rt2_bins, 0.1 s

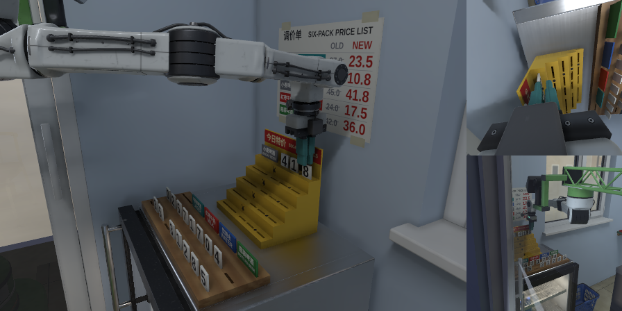R 991 -57 213, 4 1 -100, -100 -6 -4, 10. Base. Camera 490 -752 492, 37 88 -30, 92 -40 -1

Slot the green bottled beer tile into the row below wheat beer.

0 113 121 122 128 129 128 228 128 128 128
